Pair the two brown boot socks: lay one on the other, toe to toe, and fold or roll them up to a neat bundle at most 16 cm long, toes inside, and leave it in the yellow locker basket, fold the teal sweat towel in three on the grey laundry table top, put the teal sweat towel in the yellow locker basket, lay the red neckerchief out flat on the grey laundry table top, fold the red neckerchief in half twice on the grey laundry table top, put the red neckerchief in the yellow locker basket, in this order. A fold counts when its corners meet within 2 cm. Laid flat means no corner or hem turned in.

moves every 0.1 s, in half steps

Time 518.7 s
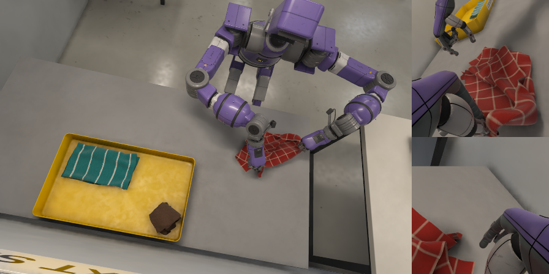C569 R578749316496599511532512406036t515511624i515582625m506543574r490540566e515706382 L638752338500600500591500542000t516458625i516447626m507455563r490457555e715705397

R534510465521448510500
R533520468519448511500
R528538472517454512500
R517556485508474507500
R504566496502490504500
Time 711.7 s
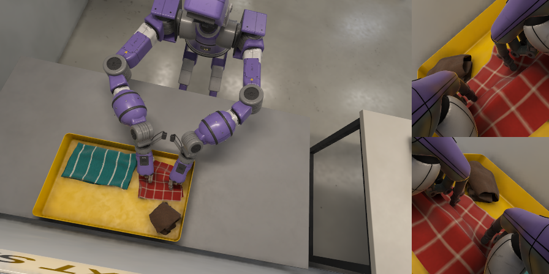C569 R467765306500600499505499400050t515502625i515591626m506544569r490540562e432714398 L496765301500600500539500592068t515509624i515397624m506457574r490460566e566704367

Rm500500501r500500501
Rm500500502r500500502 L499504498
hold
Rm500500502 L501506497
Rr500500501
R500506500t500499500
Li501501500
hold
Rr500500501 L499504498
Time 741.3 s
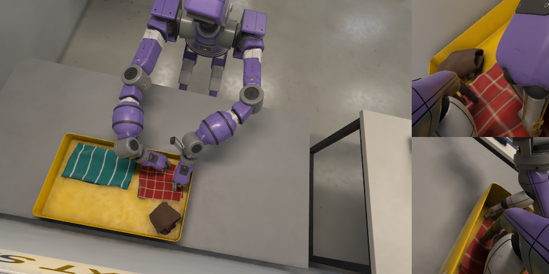C569 R476765315499600500598501479055t515499624i515595626m506543573r490541564e452716388 L499765298499600499528502596064t519508623i516401625m506457574r490460567e566704367

Rr500500501 Li500504501
hold
Li501506501
Li501506502
Rt500499500 Li501507502
Li501507502
Li501507501
hold
hold
hold
hold
hold
Li500506501
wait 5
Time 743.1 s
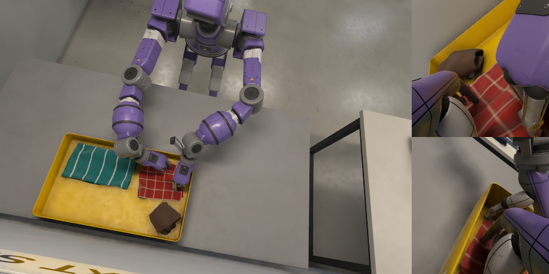C569 R476765315499600500598501479056t515498624i515595626m506544573r490541565e452716388 L499765298499600498528502596063t518508623i515403625m506457574r490460567e566704367

L502510499508498498500
R499508498 L502510499510498497500
L500510500512500496500t498501501
Lt497503501
R497510499 L500512500509500495500t497504500
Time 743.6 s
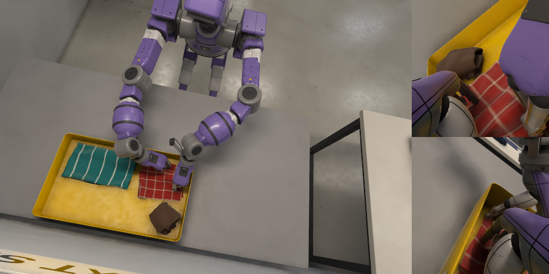C569 R476765315499600500598501479056t515498624i515595626m506544573r490541565e452715388 L499765298500600502528498596065t516510624i515403625m506457574r490460567e564704367

L500512500512500496500
L500512500512500496500
L502512499510500497500
R498510501 L501514497509500495500
R498512501502498499500 L502514495
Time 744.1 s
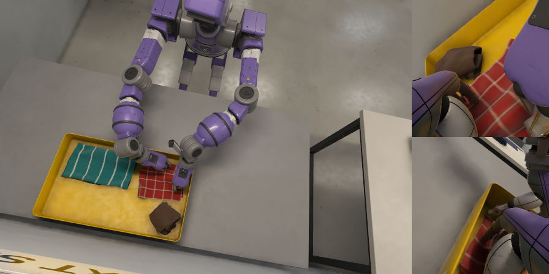C569 R476765315499600500598501479056t515498624i515596626m506544573r490541565e452716388 L499764298502600507528493596066t515512623i515405626m506457574r490460567e561705367

R498512501 L501516493i501504501
R499510503501496502500 L503516492
R499510503 L502516490
R499512503502498499500 L502518490
R499512503502498499500 L502518490i500497500
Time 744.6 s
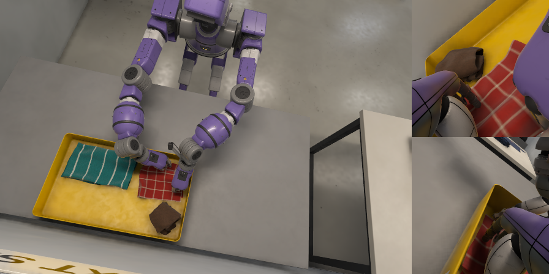C569 R476765315499600500598501482057t514498624i514596626m506544573r490541565e452716388 L498764295502600507528492596063t515512623i516412627m506457574r490460567e557706368

R499510503502496499500 L504518489
L503518487i499494500
R499510503500498500500 L502518490i499494499
Li499494499
L504518498i500493498
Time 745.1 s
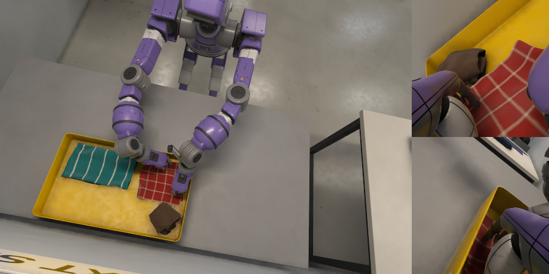C569 R476765316499600499599501484058t513497624i514597626m506544573r490541565e451716389 L498764292502600507528492596065t515512623i515408627m506457574r490460567e553707369

Li500493499
L503518501i501494499
Li501495499
R497510499503500501500
Li501496499
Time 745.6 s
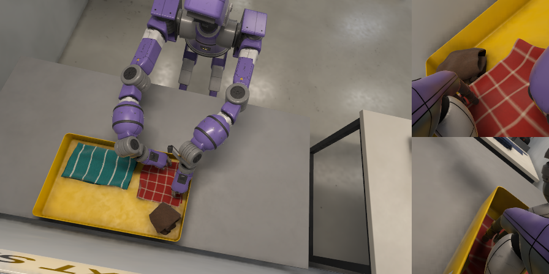C569 R476765316499600500599501485058t513497624i514597626m506544573r490541565e451716389 L498764292502600507528492596068t515512623i515403626m506457574r490460567e553707369

hold
hold
Li501498500
hold
Li501499500
Li502499500
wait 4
Li501498499
hold
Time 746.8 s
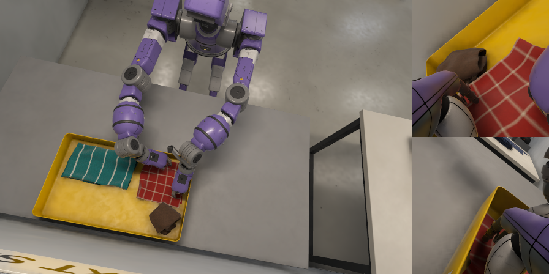C569 R476765316499600500599501485058t513497624i514597626m506544573r490541565e452716389 L498764292502600507528492596068t515512623i516401625m506457574r490460567e553707369

hold
Li501499500
Li501500500
Li501501501
Li501502501
Li501503501
hold
Li501503501
hold
Li500504501
hold
hold
hold
hold
hold
Li501504501
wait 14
L502498504
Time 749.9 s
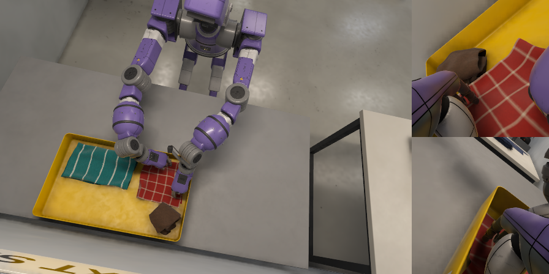C569 R476765316499600500599501485058t513497624i514597626m506544573r490541565e452716389 L498764292502600507528492596068t515512623i515402626m506457574r490460567e553707369

L503476501
L511444495504504500500
L521418489500512500500i500493499
L546420479495524503500i499490498
L560438472491534505500i499491497
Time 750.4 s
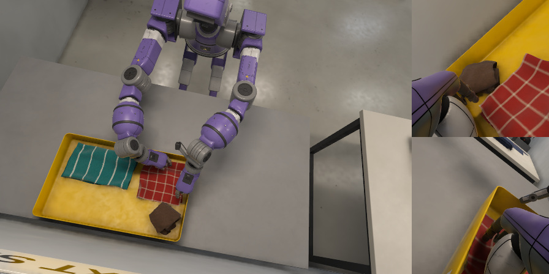C569 R476765316499600500599501485058t513497624i514597626m506544573r490541565e452716389 L505748289502600506540494592070t515512623i516398625m506457574r490460567e557701368

L558460473494532505500
L542476481496522504500i500497499
L521490489496512502500
hold
hold
hold
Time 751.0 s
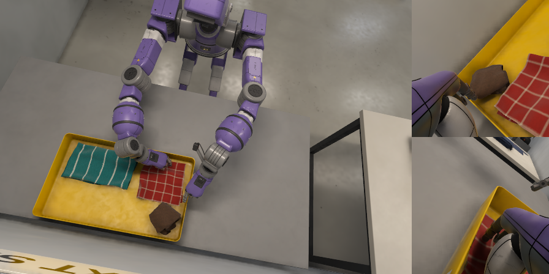C569 R476765316499600500599501485058t513497624i514597626m506544573r490541565e452716389 L513743285501600502553498585072t515512623i515394624m506457574r490460567e565700367

hold
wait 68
L485504514502492499500t500493502i500508502e510488502
L468508534504484498500t500487502i500513502
L453514557505476497500t500485501i500516501
L443524569504470498500t500489500i500512500
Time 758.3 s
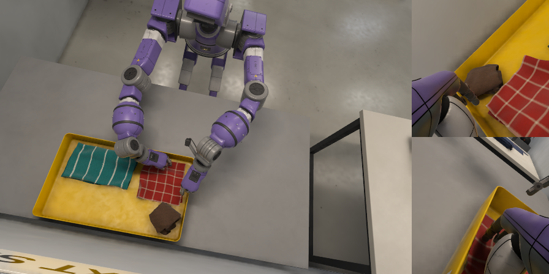C569 R476765316499600500599501485058t513497624i515597626m506544573r490541565e452716389 L507744292501600504543496590053t515500625i515408626m506457574r490460567e568697367

L456554558504476498500t500492499i500511500
L477576534502484499500t500490500i500512500
L494570514t500488500i500512500e499520498
L497542504t500489500i500512500e497510499
L498522501t500491500i500512500e500510500
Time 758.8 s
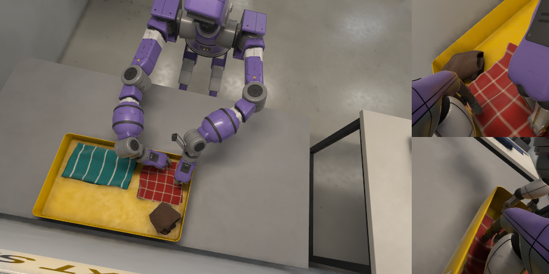C569 R476765316499600500599501485058t514497624i515597626m506544573r490541565e452716389 L501759301502600505531495595028t515484625i515426626m506457574r490460567e568700367

L498520501t500491500i500505500
L500516500500498500500t500491500i500505500
L500514500t500496499i500507499m500500499r500500499
L499514498t500499500i500502500m499500500
L499514498t500498499i500503499
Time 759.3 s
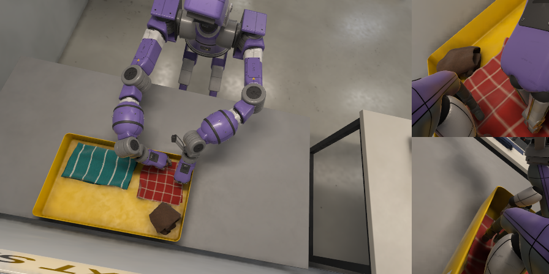C569 R476765316499600500599501485058t514497624i515597626m506544573r490541565e452716389 L501763302502600505530495595013t515475624i516436625m506457574r490460566e568703367

L500514500t501490498i501508498m500500498r500500498
L500514500t500498500i499498500m501500500r500500501
Lt500499500i499500500r500500501
L500510500t500497500i500503500m500500498r500499498
Lt500497499i500502500r500500497
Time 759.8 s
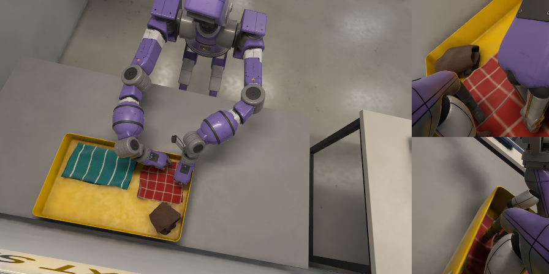C569 R476765316499600500599501485058t513497624i514597626m506544573r490541565e452716389 L500764301501600505530495595006t515470624i516441624m507457573r490460565e568704367

Lt500499500i500500501m500500497r500500497
Lm500500497r500500498
Li500498501m500500499
hold
L500510500504500498500m500500501r500500501
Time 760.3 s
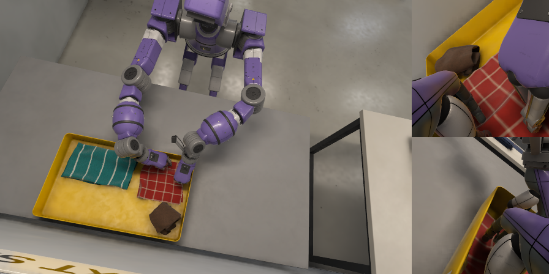C569 R476765316499600500599501485058t514497624i514597626m506544573r490541565e452716389 L500764301501600505530495595005t515470624i516442624m507457570r490459562e568704367

L499512498507502496500t500500501m500500502r500500502
L499514494508502498500
L500514491506500499500t500501500
L500514487t500499499m500500501r500500501
L501514484504500498500
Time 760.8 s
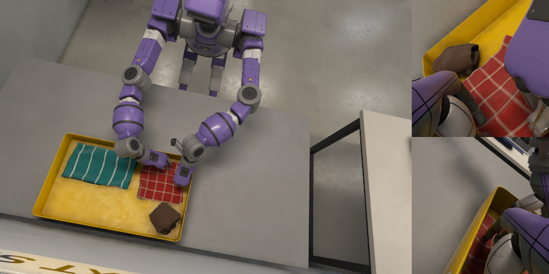C569 R476765316499600500599501485058t513497624i514597626m506544573r490541565e452716389 L500765299502600508531491595006t515472624i517445623m507457572r490459564e564705367

L501506484
L503492487499502498500m500500501r500500501
L502464490497504499500t500498500
L503426492494504501500
L514412479493514504500t500502501i499494501m500500501r500500501e518458500
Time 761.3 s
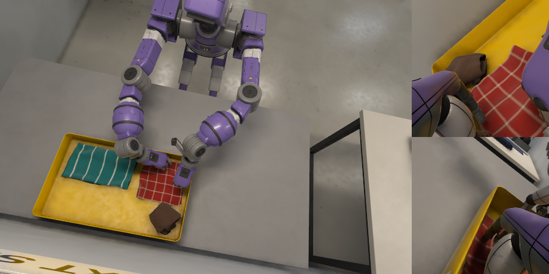C569 R476765316499600500599501485058t514497624i515597626m506544573r490541565e452716389 L501754296503600506534494594007t515470624i516440625m507457573r490459565e563702367

L539426458493526504500
L538464460496520502500i499495500
L516490483
hold
hold
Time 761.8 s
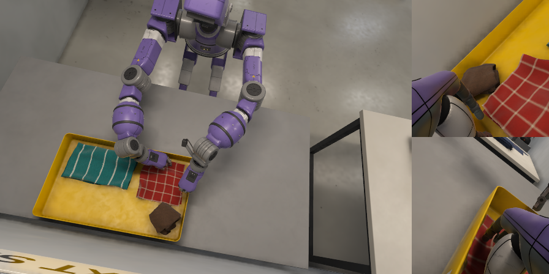C569 R476765316499600500599501485058t514497624i515597626m506544573r490541565e452716389 L506747291502600503545496589012t515472625i515434625m507457574r490459566e565699367

hold
R500500500500500500500
hold
hold
hold
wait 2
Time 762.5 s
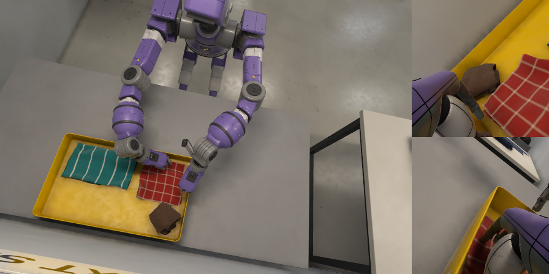C569 R476765316499600500599501485057t514497624i515596626m506544573r490541565e451716389 L506747291502600503544496590012t515472625i515434625m507457574r490459566e565699367

R499480498 L500496500t500505499i500495500
R497454499500504500500 L500490500t500511499i500489500
R491430496500522500500t501497500i501503499m500500501r500499501 L504486500t500515500i500485500
R479424490499540498500 L508484498498502501500t500517500i500483500
R473436487501552497500i500503500 L510488497496502502500t500514500i500487500
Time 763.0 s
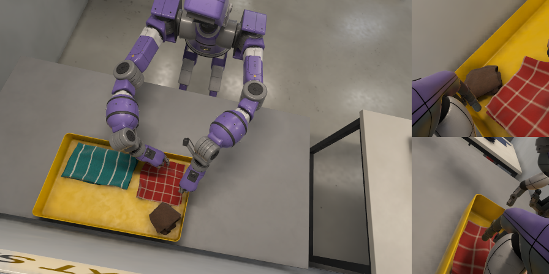C569 R473750315499600500594501465061t515495624i515598625m506543574r490540566e445712391 L507744290501600502545497589038t515489624i515416625m507457574r490459566e566698367

R470454486501560497500 L512492496496500502500i500492500
R470468486499562498500e445490528 L511494499496500502500
R469476487499562498500 L511494499
R466480486500562500500 L511494499498502501500
R468484485500562500500 L509496500
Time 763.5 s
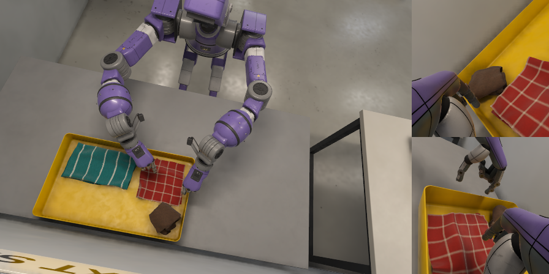C569 R465743311500600501560501420062t515494624i515599626m506544574r490540566e432709398 L510742290500600500546500589047t515496624i515411625m507457574r490459566e571697367

R467486483499560498500 L508496503500502500500
R467490483499558498500 L508496503
R473494487500546500500 L505496502
R479494490500534500500 L505498502
R491498496500520500500
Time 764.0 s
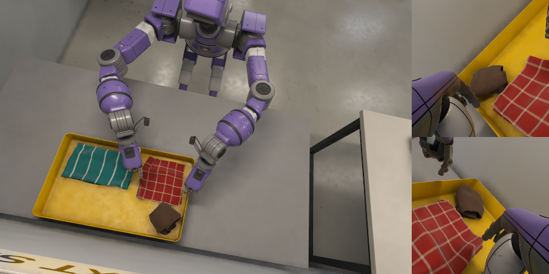C569 R458740307501600500522500402062t515494624i515599626m506544574r490540566e429707400 L512741290500600500546500589047t515496624i515411625m507457574r490459566e573697367

R497500499 L500500500500502500500
hold
hold
R502494517e483492515 L501492520500498500500t500502500i500498500
R506486538498502501500 L502484544498498501500t500508500i500492500
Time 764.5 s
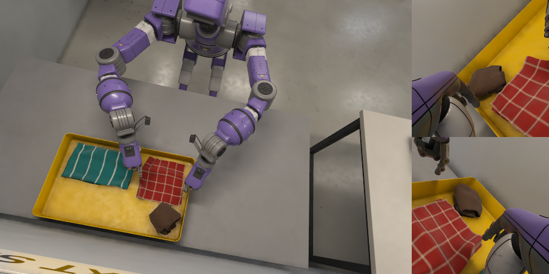C569 R458740308500600500521500402062t515494624i515599626m506544574r490540566e428706401 L511741292500600500547500588048t515496624i515410625m507457574r490459566e575696367

R509474563496506500500 L504472574496498502500t500510500i500490500
R514466580496506500500 L506468596497496504500e577464519
R515462591497506499500 L506462609497496504500e573456524
R516462593497506499500 L504462610498496501500
R514464594497508499500 L504460610498496501500
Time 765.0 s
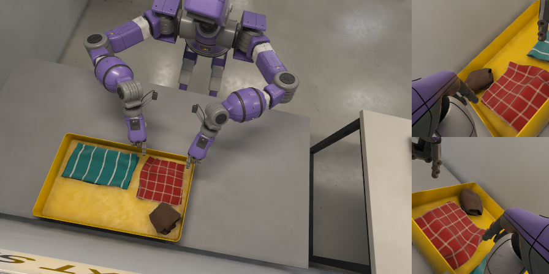C569 R462731331500600495514495401062t515494624i515599626m506544574r490540566e415704414 L513731319498600495543505590063t515506624i515400625m507457574r490459566e593687372

R514464594497508499500 L504462610498496501500
R516462593497508499500e469480549 L506462609496496502500e532466524
R515466587497506499500 L505464603498496501500e527466522
R510474569499504498500 L503470581500498500500e515472517
R507480548500504500500 L501480555500498500500
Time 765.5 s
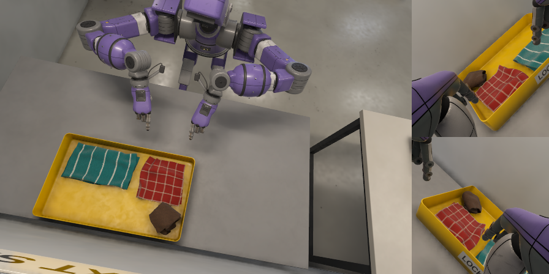C569 R465722353500600491508491401062t515494624i515599626m506544574r490540566e407700426 L514722344496600492541509591063t515506624i515400625m507457574r490459566e602679378

R504490525 L501490529
hold
hold
hold
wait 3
L498498501
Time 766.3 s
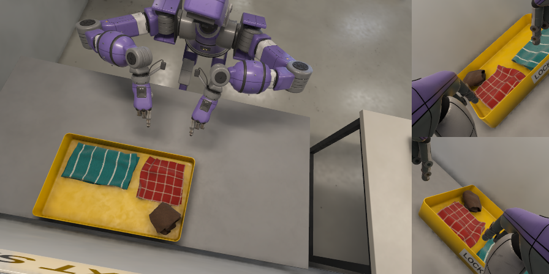C569 R466721355500600492508492401062t515494624i515599626m506544574r490540566e407699427 L514721347496600492540509591063t515506624i515400625m507457574r490459566e602678379

hold
hold
hold
hold
hold
